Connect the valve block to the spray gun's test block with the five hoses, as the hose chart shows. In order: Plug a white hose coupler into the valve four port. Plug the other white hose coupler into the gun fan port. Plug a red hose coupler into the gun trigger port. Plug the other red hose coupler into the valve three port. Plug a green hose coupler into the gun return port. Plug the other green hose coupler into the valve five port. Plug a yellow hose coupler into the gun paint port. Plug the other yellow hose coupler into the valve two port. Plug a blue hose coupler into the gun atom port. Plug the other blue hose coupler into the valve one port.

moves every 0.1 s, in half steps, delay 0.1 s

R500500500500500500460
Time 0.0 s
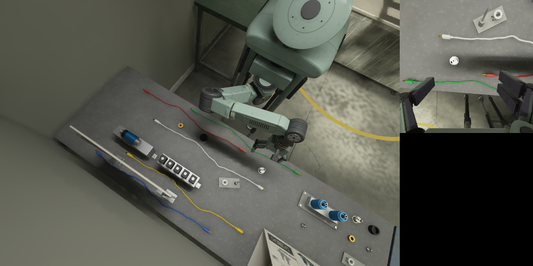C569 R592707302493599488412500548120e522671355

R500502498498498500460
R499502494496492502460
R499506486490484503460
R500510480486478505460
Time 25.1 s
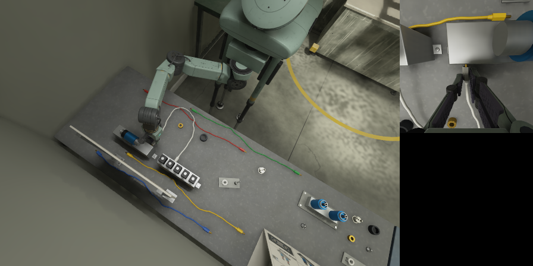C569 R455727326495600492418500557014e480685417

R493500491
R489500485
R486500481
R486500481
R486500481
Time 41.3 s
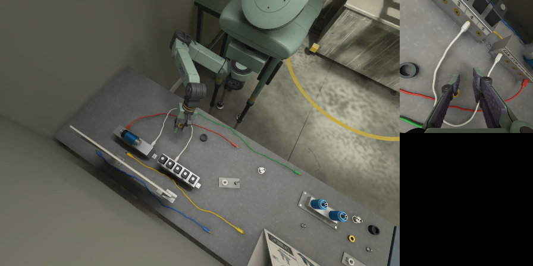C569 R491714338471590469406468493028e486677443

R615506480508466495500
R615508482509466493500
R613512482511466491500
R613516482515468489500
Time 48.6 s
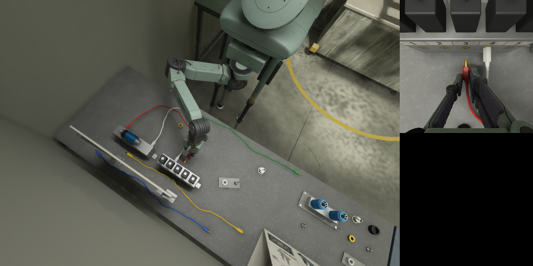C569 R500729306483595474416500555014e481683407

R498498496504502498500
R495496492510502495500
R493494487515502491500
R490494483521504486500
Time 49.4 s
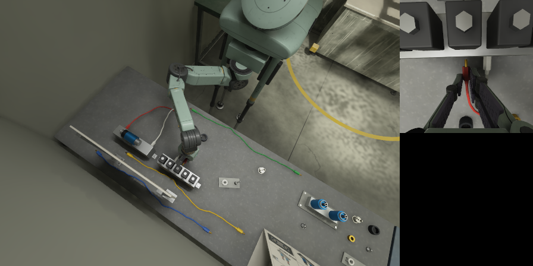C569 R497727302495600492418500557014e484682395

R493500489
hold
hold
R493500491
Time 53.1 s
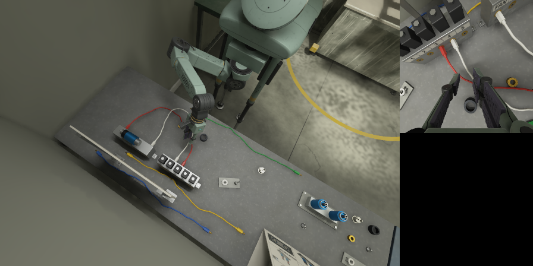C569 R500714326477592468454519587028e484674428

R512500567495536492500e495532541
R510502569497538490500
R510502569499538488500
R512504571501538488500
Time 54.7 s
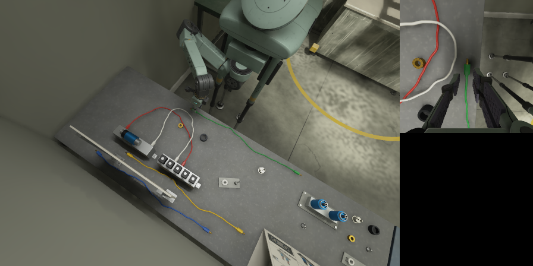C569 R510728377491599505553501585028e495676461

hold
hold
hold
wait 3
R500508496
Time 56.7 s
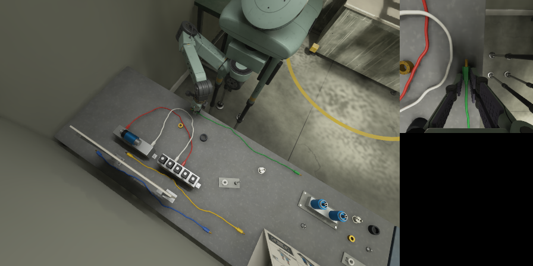C569 R510737377491599506554500584016e494678461

hold
hold
hold
hold
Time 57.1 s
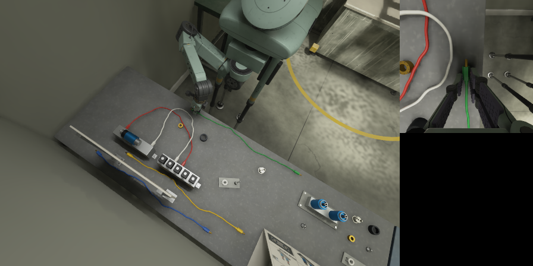C569 R510737377491599506554500584015e494678461

hold
R500484500
R498464498500498500500
R485440489498492504500e501486494
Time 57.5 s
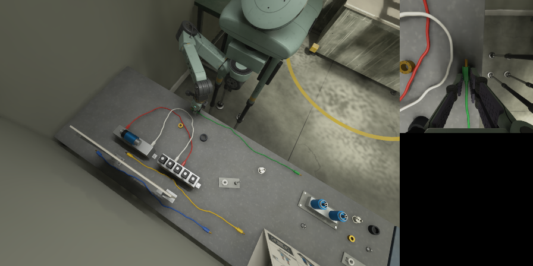C569 R510735377491599506554500584015e494677461

R472422480497484508500e501482488
R459408471495478514500e501478484
R455406468493474517500
R451404464491472517500
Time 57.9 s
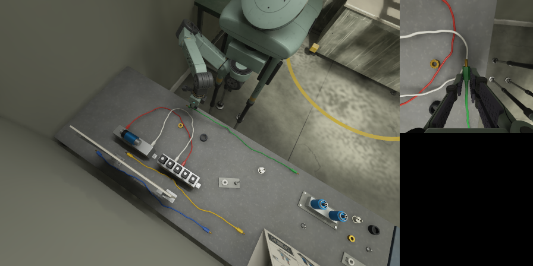C569 R503718372483599501543506590014e495674459

R447402462491472517500
R445404467491472517500
R443408471493470517500
R434412480495468516500
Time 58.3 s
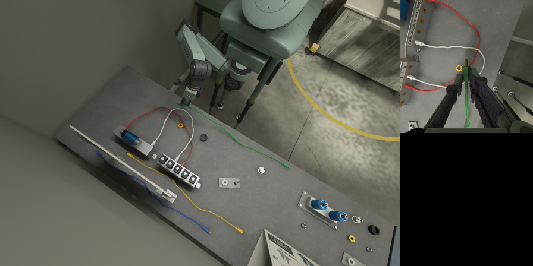C569 R493698365473596491523516596015e495670455

R425420488497464514500
R418436505501464512500
R415452517505462514500e501506508
R416470529511464513500e506504518
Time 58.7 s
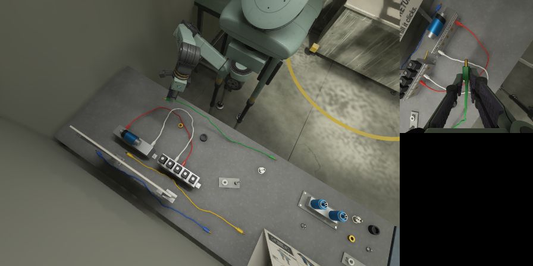C569 R477682364469593483496517598015e494670453

R419486539515466513500e510502523
R420498547515466513500e508510525
R422508549517466513500e506516526
R427520540515466513500e513510529
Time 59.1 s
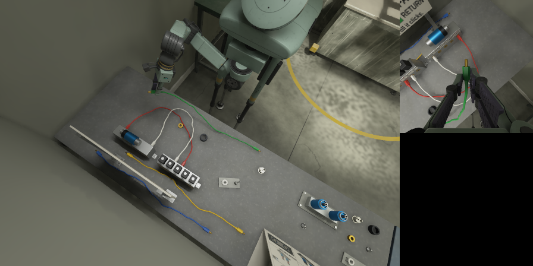C569 R460679373465592484470506595015e495671457

R432532526515466513500e510508525
R439548509513464511500
R445564489509464507500
R462578461504466502500
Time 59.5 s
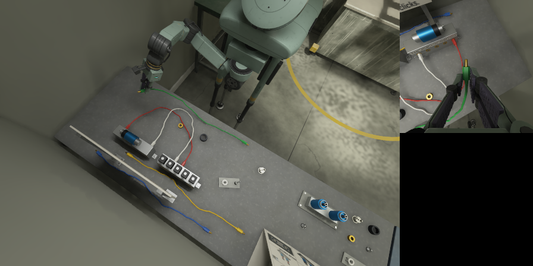C569 R446687377462591484447493584015e496674461

R479586442502470498500
R492590428501474494500
R499588424499478490500
R505584421499478490500
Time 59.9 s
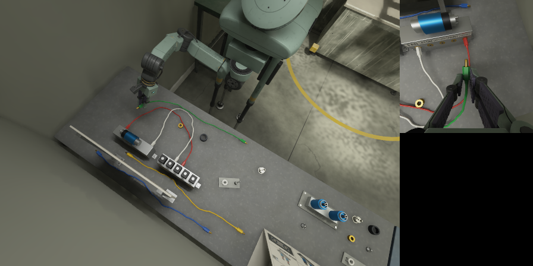C569 R441705365469592478430494572015e489685457

R507584421499478490500
R504580427499480492500
R498574436499482492500
R494556452500486496500
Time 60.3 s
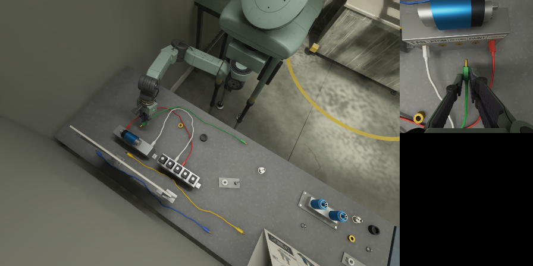C569 R442722349479594474420499560015e483693447

R493538470500490498500
R495520486
hold
hold
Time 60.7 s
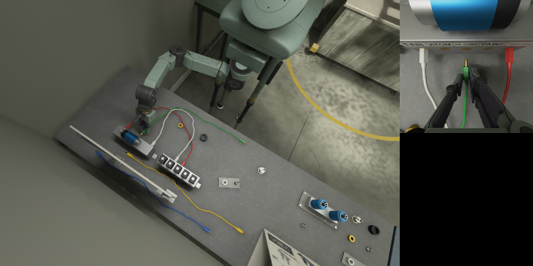C569 R441730344483595473417500555015e481698442

hold
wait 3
R498498496504500498500
R495496492510500495500
R493494489517502490500
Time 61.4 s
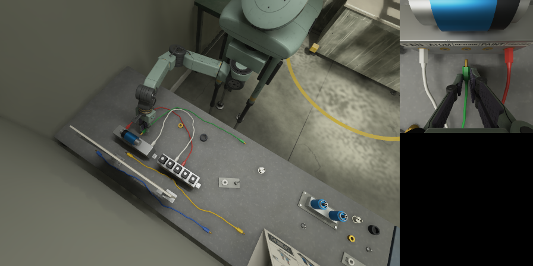C569 R441729344483595474417500555015e481698441

R493492487521502486500
R491490485521502486500
R490492483519502488500
R488494483
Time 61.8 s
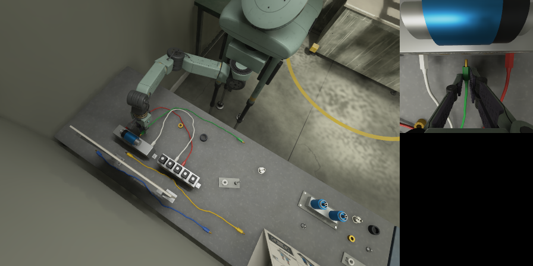C569 R439728341492599487417501556015e479692429

R490498483504500498500
R493500491
hold
R498500496
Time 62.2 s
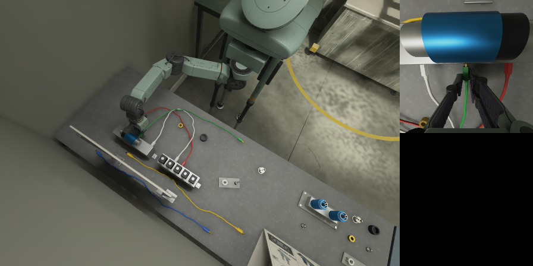C569 R437727338495600492417500556015e479690421

hold
hold
R495500490
R491500485
R488500481
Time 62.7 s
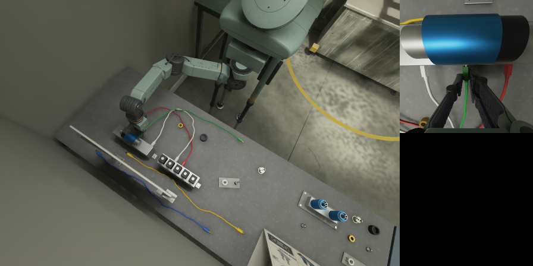C569 R437727337495600492417500556015e479690421

R488500481
R488500481
R490500483
R495500492
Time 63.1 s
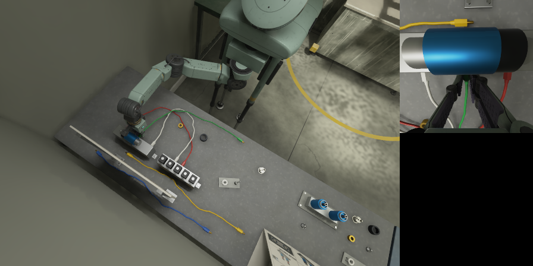C569 R436727336496600494417500556015e479690417

R500500498
R502498500
R502498504
hold
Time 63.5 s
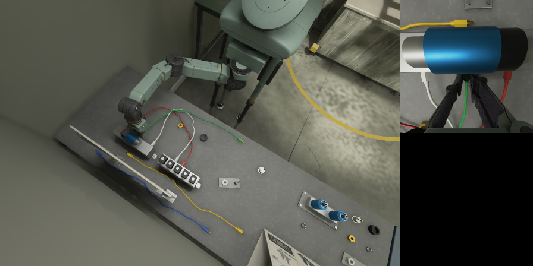C569 R436727336495600492418500557014e478690418

hold
R500498500
hold
hold
hold
R500500500
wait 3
R500500500500500500513
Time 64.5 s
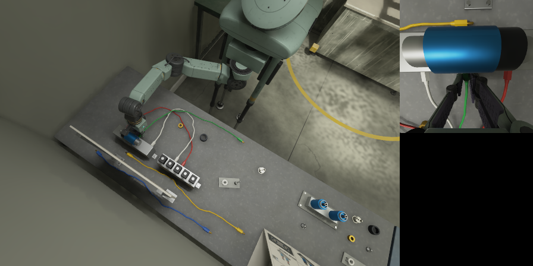C569 R436727336495600492417500556014e478690419

hold
hold
hold
hold
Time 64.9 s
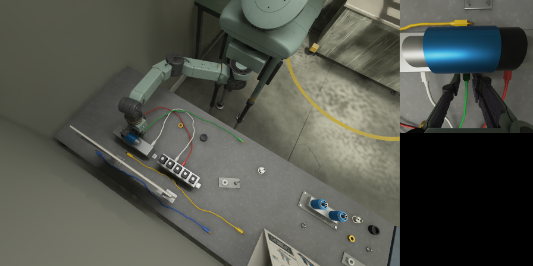C569 R436727336495600492417500556028e478690419

R502488504
R507472507
R525458510499496506500
R549450510497490512500
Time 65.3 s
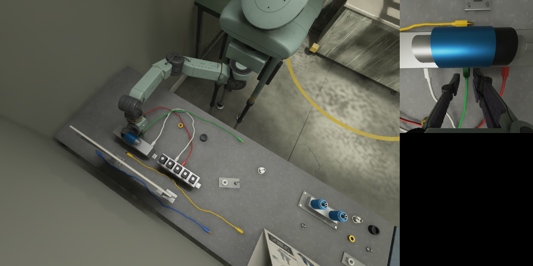C569 R437724337494599492417500556028e479689419

R573458506496482518500
R588474500494476523500
R598488497492472525500
R602490497490470525500
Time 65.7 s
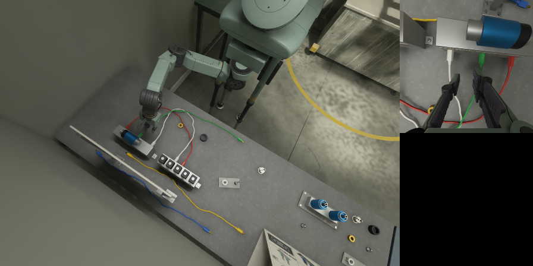C569 R453716338481597486411489545028e481685429

R608490497492468521500
R614492496493466517500
R614494496495464510500e501508514
R616496498497462508500
